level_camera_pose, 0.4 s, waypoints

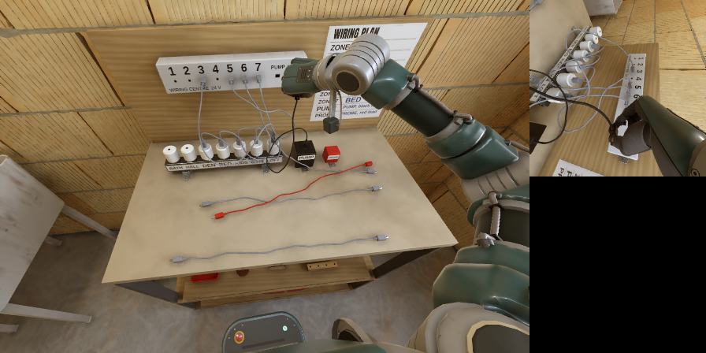R 89 296 515, 16 68 72, -97 -3 25, 2, tips 15 35 124, 17 58 126, 6 45 63, -10 43 56, -22 41 51. Base. Head -9 52. Camera 583, 0 79 61, 100 0 0
R522574379516568572403497525002t500500500i500500500m500500500r500500500l500500500 B500500500 E500500

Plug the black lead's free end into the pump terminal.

R514564385494568573400495496000t502516495i502484494l501499501
